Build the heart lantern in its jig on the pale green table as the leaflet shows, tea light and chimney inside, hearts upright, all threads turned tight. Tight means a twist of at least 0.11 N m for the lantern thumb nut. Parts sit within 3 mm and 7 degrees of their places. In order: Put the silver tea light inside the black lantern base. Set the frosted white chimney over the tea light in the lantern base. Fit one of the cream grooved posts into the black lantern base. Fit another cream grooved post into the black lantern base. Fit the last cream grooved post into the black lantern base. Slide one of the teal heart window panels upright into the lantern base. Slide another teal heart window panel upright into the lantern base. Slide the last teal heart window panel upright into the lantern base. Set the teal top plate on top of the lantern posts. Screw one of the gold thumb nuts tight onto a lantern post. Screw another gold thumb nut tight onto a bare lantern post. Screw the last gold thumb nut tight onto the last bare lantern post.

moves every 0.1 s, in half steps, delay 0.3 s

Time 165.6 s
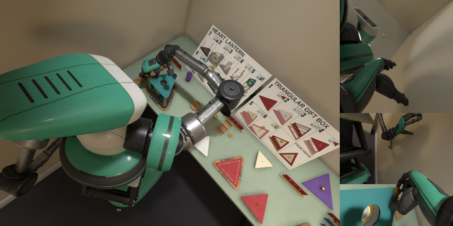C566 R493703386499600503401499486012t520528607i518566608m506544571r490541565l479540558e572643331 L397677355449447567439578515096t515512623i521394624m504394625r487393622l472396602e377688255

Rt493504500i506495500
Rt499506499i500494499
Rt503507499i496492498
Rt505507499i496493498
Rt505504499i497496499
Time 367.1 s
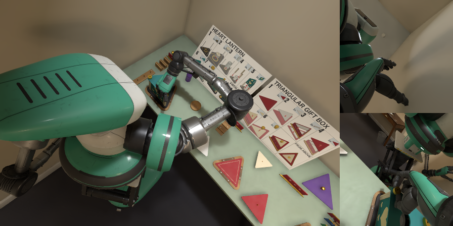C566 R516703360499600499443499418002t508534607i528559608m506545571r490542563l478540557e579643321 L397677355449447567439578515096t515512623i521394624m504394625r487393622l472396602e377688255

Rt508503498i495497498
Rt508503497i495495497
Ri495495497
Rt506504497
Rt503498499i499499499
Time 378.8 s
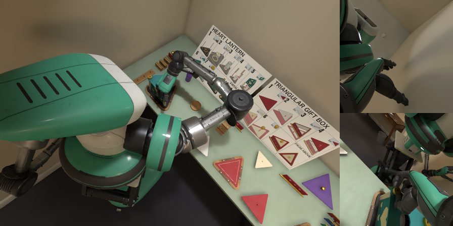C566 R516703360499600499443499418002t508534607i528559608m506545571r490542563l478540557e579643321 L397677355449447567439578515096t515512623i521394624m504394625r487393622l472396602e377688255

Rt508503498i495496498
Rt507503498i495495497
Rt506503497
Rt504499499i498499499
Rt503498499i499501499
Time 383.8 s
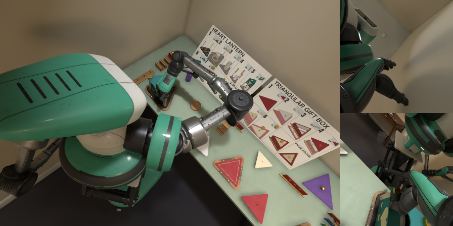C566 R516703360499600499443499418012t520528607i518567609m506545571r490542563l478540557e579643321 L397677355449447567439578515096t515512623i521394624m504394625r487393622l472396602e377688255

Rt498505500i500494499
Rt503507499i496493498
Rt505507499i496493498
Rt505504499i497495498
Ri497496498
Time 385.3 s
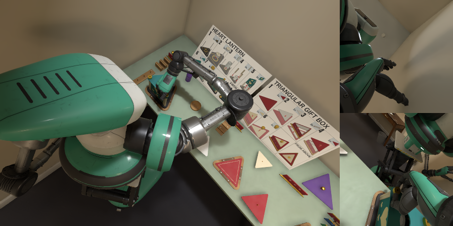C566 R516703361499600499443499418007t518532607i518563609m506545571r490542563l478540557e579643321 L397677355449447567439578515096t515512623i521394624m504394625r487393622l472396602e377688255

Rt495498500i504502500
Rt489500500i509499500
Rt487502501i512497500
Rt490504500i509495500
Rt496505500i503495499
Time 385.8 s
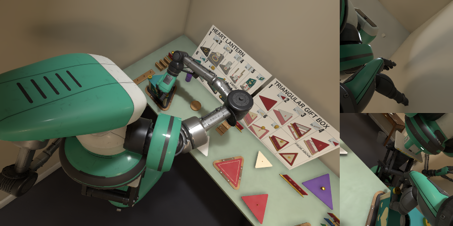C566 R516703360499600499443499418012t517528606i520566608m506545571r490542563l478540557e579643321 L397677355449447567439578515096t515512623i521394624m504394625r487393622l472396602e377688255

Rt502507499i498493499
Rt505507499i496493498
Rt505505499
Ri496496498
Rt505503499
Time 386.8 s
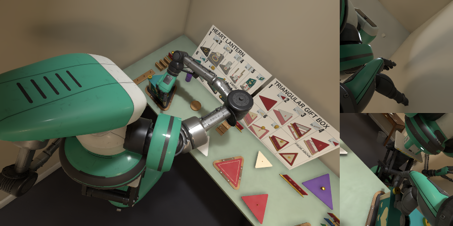C566 R516703360499600499443499418004t510534607i525561609m506545571r490542563l478540557e579643321 L397677355449447567439578515096t515512623i521394624m504394625r487393622l472396602e377688255

Rt506504497i497494497
Rt503499499i498499499
Rt502498499i500503499
Rt501497499i500504499
Rt498498499i503503499
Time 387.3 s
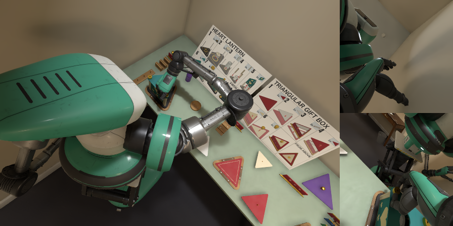C566 R515703360499600499443499418008t518531607i518563609m506545571r490542563l478540557e579643321 L397677355449447567439578515096t515512623i521394624m504394625r487393622l472396602e377688255

Rt492499500i507500500
Rt487501500i511497500
Rt487503500i510495500
Rt493504500i505495500
Rt500506500i500494499
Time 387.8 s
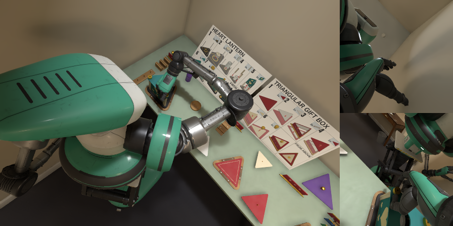C566 R516703360499600499443499418012t515528606i522567608m506545571r490542563l478540557e579643321 L397677355449447567439578515096t515512623i521394624m504394625r487393622l472396602e377688255

Rt504507499i496493498
Rt506506499i496494498
hold
Rt505503499i497496498
Rt505503499i496496498
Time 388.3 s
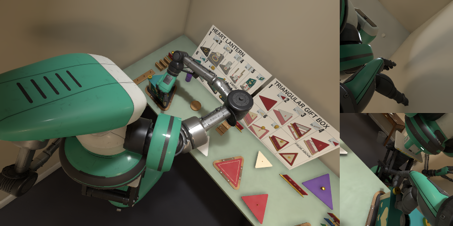C566 R516703360499600499443499418003t507534606i528559608m506545571r490542563l478540557e579643321 L397677355449447567439578515096t515512623i521394624m504394625r487393622l472396602e377688255

Rt507502498i495497498
Rt507502498i494497498
Rt508503498i494496498
Rt507503498i495495498
Rt506503498
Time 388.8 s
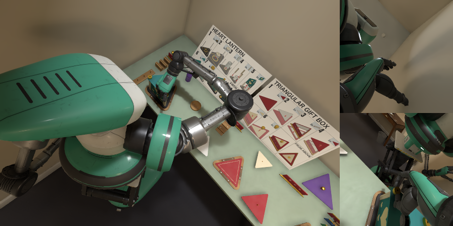C566 R516703361499600499443499418005t511533607i525561609m506545571r490542563l478540557e579643321 L397677355449447567439578515096t515512623i521394624m504394625r487393622l472396602e377688255

Rt504499499i499499499
Rt503498499i499501499
Rt502497499i499504499
Rt499497499i500503499
Rt494499500i505501500
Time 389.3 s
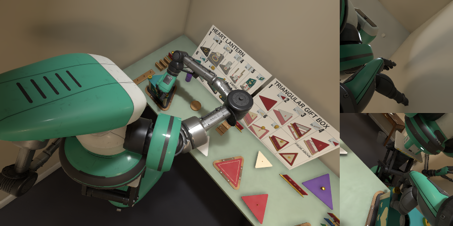C566 R515703360499600499443499418008t519531607i518564609m506545571r490542563l478540557e579643321 L397677355449447567439578515096t515512623i521394624m504394625r487393622l472396602e377688255

Rt489501500i510498500
Rt487503500i512496500
Rt491503500i508495500
Rt497505500i502494500
Rt502507500i497493499
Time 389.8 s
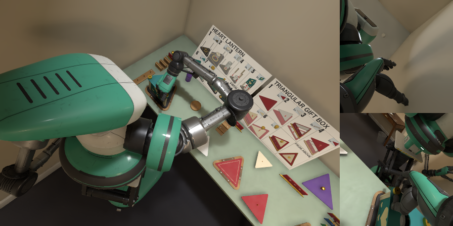C566 R516703360499600499443499418011t512529606i525566608m506545571r490542563l478540557e579643321 L397677355449447567439578515096t515512623i521394624m504394625r487393622l472396602e377688255

Rt505508499i496493498
Rt505505499
Rt505503499i497496498
Rt506502498i496496498
Rt506502498i494497498
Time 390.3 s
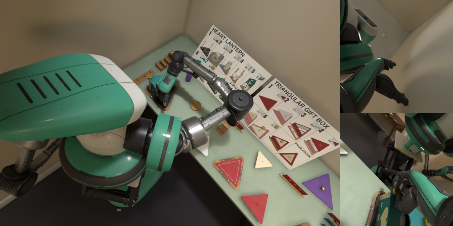C566 R516703360499600499443499418002t507535607i528559608m506545571r490542563l478540557e579643321 L397677355449447567439578515096t515512623i521394624m504394625r487393622l472396602e377688255

Rt507502498i494497498
Rt507502498i494496497
Rt507503498i495495497
Rt507503498
hold
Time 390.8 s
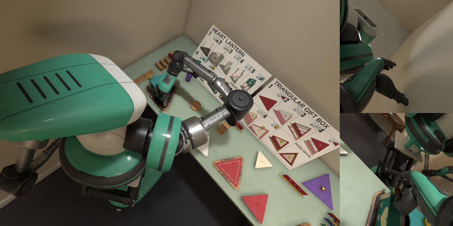C566 R516703361499600499443499418005t512533607i523562609m506545571r490542563l478540557e579643321 L397677355449447567439578515096t515512623i521394624m504394625r487393622l472396602e377688255

Rt503498499i499500499
Rt502497499i499503499
Rt501497499i499504499
Rt497498500i503502500
Rt491500500i508500500
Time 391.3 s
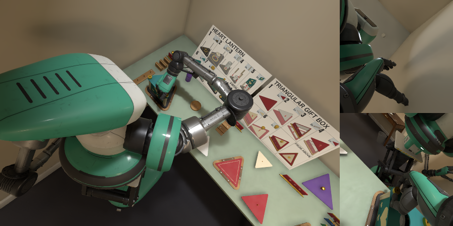C566 R515703360499600499443499418009t519530607i518564609m506545571r490542563l478540557e579643321 L397677355449447567439578515096t515512623i521394624m504394625r487393622l472396602e377688255

Rt487502500i512496500
Rt488503500i510496500
Rt494504500i504495500
Rt501506500i499493499
Rt505508499i496492498
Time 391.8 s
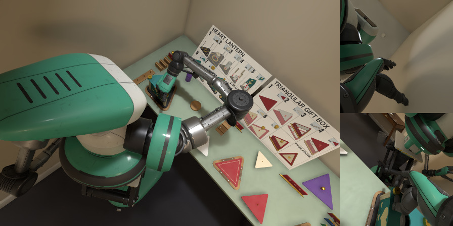C566 R516703360499600499443499418010t509529606i527565608m506545571r490542563l478540557e579643321 L397677355449447567439578515096t515512623i521394624m504394625r487393622l472396602e377688255

Rt505506499i496494498
Rt504504499
Rt505503498i496496498
Rt506502498i496497498
Rt507502498i495497498
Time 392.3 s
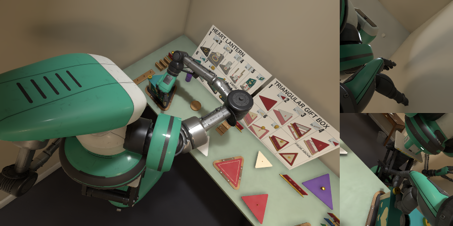C566 R516703360499600499443499418002t508535607i528559608m506545571r490542563l478540557e579643321 L397677355449447567439578515096t515512623i521394624m504394625r487393622l472396602e377688255

Rt508502498i495497498
Rt507502498i494496498
Rt507503498i495495497
hold
Rt503498499i498499499
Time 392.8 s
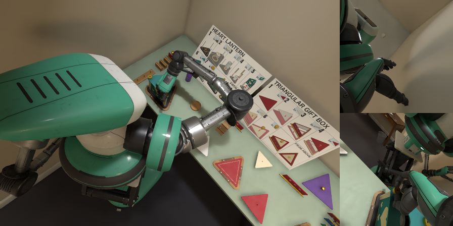C566 R516703361499600499443499418006t514533607i523563609m506545571r490542563l478540557e579643321 L397677355449447567439578515096t515512623i521394624m504394625r487393622l472396602e377688255

Rt502498499i499502499
Rt502497499i499504499
Rt499498500i502503500
Rt493499500i506501500
Rt488501500i511497500
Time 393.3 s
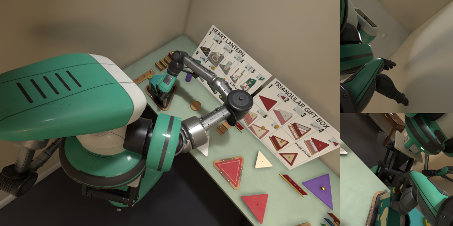C566 R516703360499600499443499418010t519530606i517565608m506545571r490542563l478540557e579643321 L397677355449447567439578515096t515512623i521394624m504394625r487393622l472396602e377688255

Rt487502500i511495500
Rt492504500i507495500
Rt499505499i501494499
Rt504507499i497493498
Rt505507499i496493498
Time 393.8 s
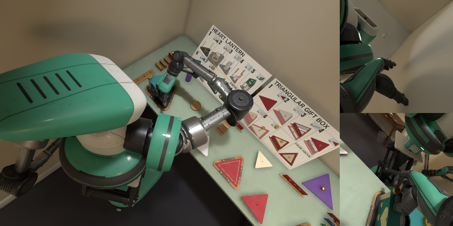C566 R516703360499600499443499418009t507530606i529563608m506545571r490542563l478540557e579643321 L397677355449447567439578515096t515512623i521394624m504394625r487393622l472396602e377688255

Rt504504500i496495499
Rt504503499
Rt505503499i495497498
Rt507502498i495497497
Rt507502498i494497497
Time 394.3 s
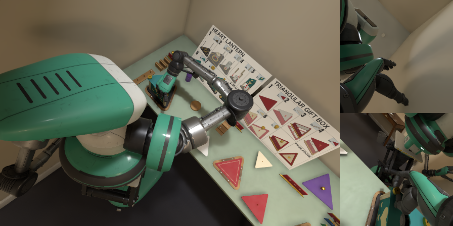C566 R516703360499600499443499418002t508534607i528559608m506545571r490542563l478540557e579643321 L397677355449447567439578515096t515512623i521394624m504394625r487393622l472396602e377688255

Rt508503498i495496498
Rt507503498i495495498
Rt507503498
hold
Rt503498499i499501499
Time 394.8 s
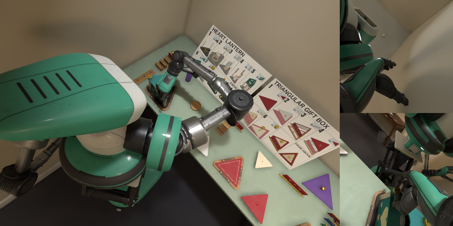C566 R516703361499600499443499418006t514533607i521563609m506545571r490542563l478540557e579643321 L397677355449447567439578515096t515512623i521394624m504394625r487393622l472396602e377688255

Rt502497499i499504499
Rt500497499
Rt495498500i504502500
Rt489500500i509499500
Rt486502500i512496500
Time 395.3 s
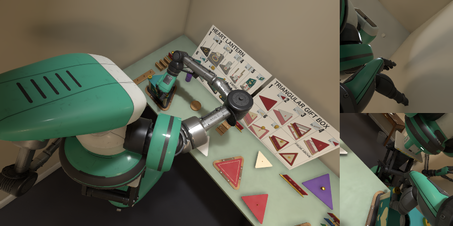C566 R516703360499600499443499418011t520529606i518565608m506545571r490542563l478540557e579643321 L397677355449447567439578515096t515512623i521394624m504394625r487393622l472396602e377688255

Rt490504500i509495500
Rt496505500i503494499
Rt502507500i498493499
Rt505507499i496492498
Rt505505499
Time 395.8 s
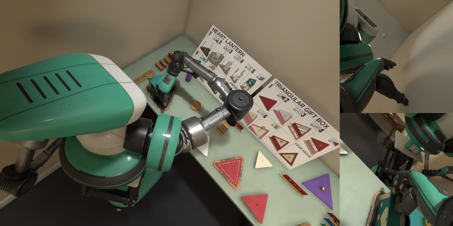C566 R516703360499600499443499418008t506531606i530563608m506545571r490542563l478540557e579643321 L397677355449447567439578515096t515512623i521394624m504394625r487393622l472396602e377688255

Ri496496498
Rt505503499
Rt506502498i495497498
Rt507502498i494497498
Rt508502498
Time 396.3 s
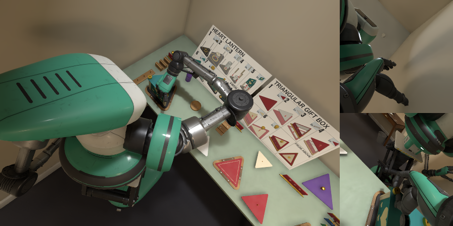C566 R516703360499600499443499418002t508534607i528559608m506545571r490542563l478540557e579643321 L397677355449447567439578515096t515512623i521394624m504394625r487393622l472396602e377688255

Rt508503498i495496497
Rt507503497i496494497
Rt506504497i497494497
Rt503498499i498499499
Rt502497499i499503499
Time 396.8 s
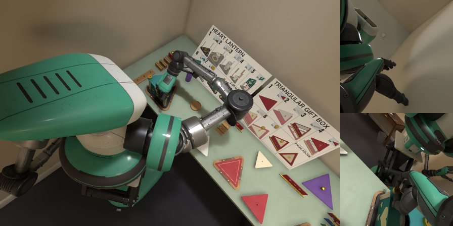C566 R516703361499600499443499418007t516532607i521563609m506545571r490542563l478540557e579643321 L397677355449447567439578515096t515512623i521394624m504394625r487393622l472396602e377688255

Rt501497500
Rt497498500i502503500
Rt492500500i508500500
Rt487502500i511497500
Rt488503500i511496500
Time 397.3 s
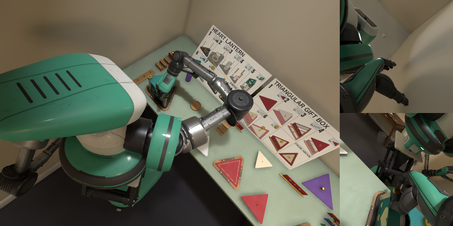C566 R516703360499600499443499418012t520529606i517566608m506545571r490542563l478540557e579643321 L397677355449447567439578515096t515512623i521394624m504394625r487393622l472396602e377688255

Rt493504500i505495500
Rt500505499i500494499
Rt504507499i496492498
Rt506506499
Ri496495498
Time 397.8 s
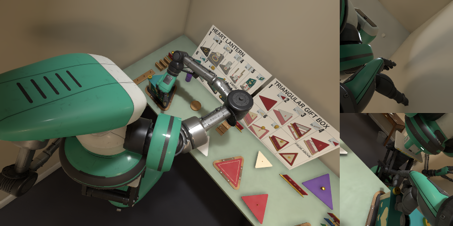C566 R516703360499600499443499418007t505532606i530562608m506545571r490542563l478540557e579643321 L397677355449447567439578515096t515512623i521394624m504394625r487393622l472396602e377688255

Rt505503499i496496498
Rt505503499i495497498
Rt506502498i495497498
Rt508502498i495497498
Rt508503498i495496498
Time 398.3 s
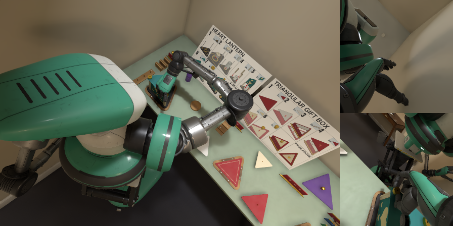C566 R516703360499600499443499418003t509534607i527560608m506545571r490542563l478540557e579643321 L397677355449447567439578515096t515512623i521394624m504394625r487393622l472396602e377688255

Rt507503498i495495498
Rt506503497i497494497
Rt504499499i498499499
Rt502498499i499501499
Rt502497499i499503499
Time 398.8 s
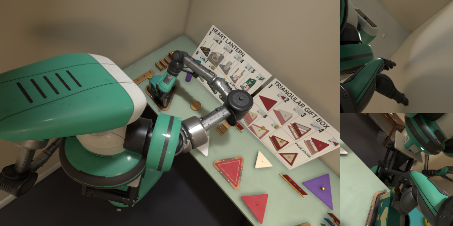C566 R516703361499600499443499418007t517532607i519563609m506545571r490542563l478540557e579643321 L397677355449447567439578515096t515512623i521394624m504394625r487393622l472396602e377688255

Rt499497500i500503500
Rt494499500i505501500
Rt489501500i510499500
Rt487503500i512496500
Rt491503500i508495499
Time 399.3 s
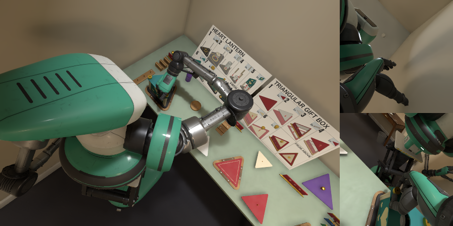C566 R516703360499600499443499418012t519528606i518566608m506545571r490542563l478540557e579643321 L397677355449447567439578515096t515512623i521394624m504394625r487393622l472396602e377688255

Rt497505500i502494499
Rt503507499i498493498
Rt505507499i496493499
Rt505504499
Ri496496499
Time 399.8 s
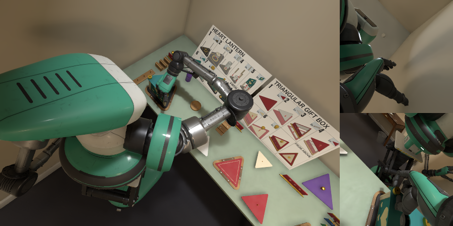C566 R516703360499600499443499418005t506533606i530561608m506545571r490542563l478540557e579643321 L397677355449447567439578515096t515512623i521394624m504394625r487393622l472396602e377688255

Rt505503499i496496498
Rt506503498i495497497
Rt507502498i494497497
Rt508502498i494497498
Rt508503498i495495498
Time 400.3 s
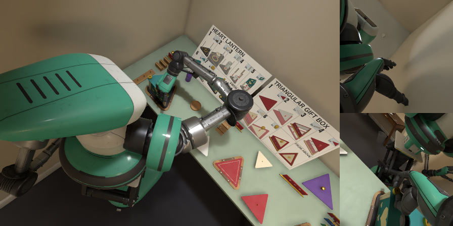C566 R516703360499600499443499418003t509534607i527560609m506545571r490542563l478540557e579643321 L397677355449447567439578515096t515512623i521394624m504394625r487393622l472396602e377688255

Rt507503498i497494498
hold
Rt503498499i499500499
Rt502497499i499503499
Rt501497499i499504499
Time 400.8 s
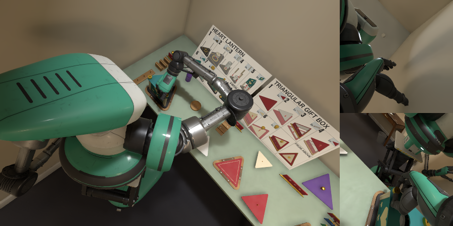C566 R515703361499600499443499418007t518531607i519563609m506545571r490542563l478540557e579643321 L397677355449447567439578515096t515512623i521394624m504394625r487393622l472396602e377688255

Rt497498500i503502500
Rt491500500i508500500
Rt487502500i512497500
Rt488503500i510496500
Rt494504500i504494500
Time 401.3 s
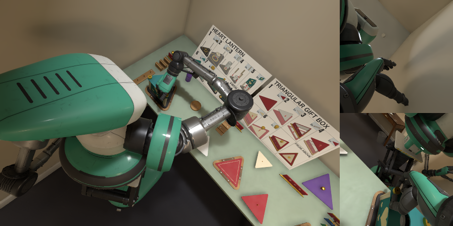C566 R516703360499600499443499418013t518528606i519567608m506545571r490542563l478540557e579643321 L397677355449447567439578515096t515512623i521394624m504394625r487393622l472396602e377688255

Rt501506500i499493499
Rt505508499i496492498
Rt505506499i496494498
Rt504504499i496496498
Rt505503499i496496498
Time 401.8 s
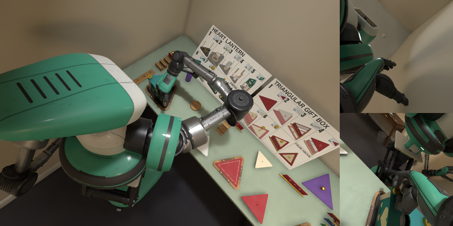C566 R516703360499600499443499418004t507533606i529559608m506545571r490542563l478540557e579643321 L397677355449447567439578515096t515512623i521394624m504394625r487393622l472396602e377688255

Rt505502498i495497498
Rt507502498i495497498
Rt507503498i494497498
Rt508503498i495496497
Rt507503497i495495497
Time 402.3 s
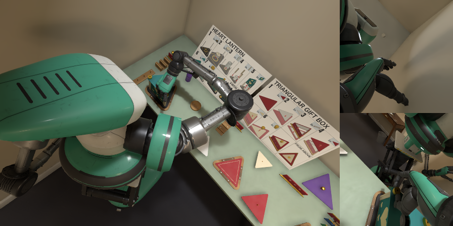C566 R516703360499600499443499418004t510534607i526560609m506545571r490542563l478540557e579643321 L397677355449447567439578515096t515512623i521394624m504394625r487393622l472396602e377688255

Rt506504497
Rt503498499i498499499
Rt502497499i499502499
Rt502497500i500503500
Rt499498500i502503500
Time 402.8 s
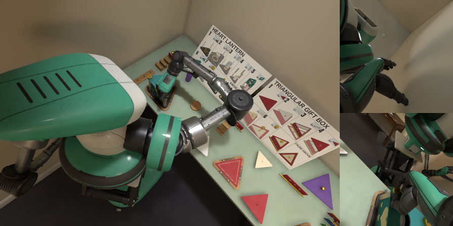C566 R516703361499600499443499418007t518532607i518563609m506545571r490542563l478540557e579643321 L397677355449447567439578515096t515512623i521394624m504394625r487393622l472396602e377688255

Rt493499500i506501500
Rt488501500i511498500
Rt487503500i511496500
Rt492504500i507495500
Rt498505500i501494499
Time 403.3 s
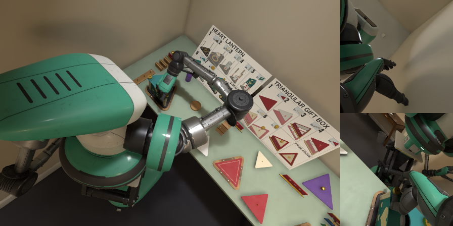C566 R516703360499600499443499418012t516528606i521567609m506545571r490542563l478540557e579643321 L397677355449447567439578515096t515512623i521394624m504394625r487393622l472396602e377688255

Rt503507499i496492498
Rt505507499i496493498
Ri496495498
Rt505503499
Rt506503498i496497498
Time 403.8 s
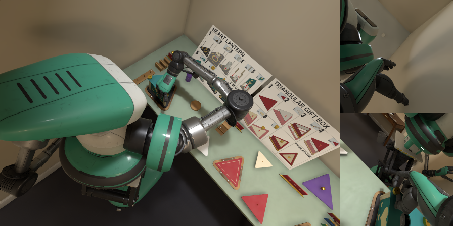C566 R516703360499600499443499418003t507534606i529559608m506545571r490542563l478540557e579643321 L397677355449447567439578515096t515512623i521394624m504394625r487393622l472396602e377688255

Rt507502498i495497498
Rt507502498i494497498
Rt507502498i494496498
Rt507503498i495495497
Rt507503497
hold
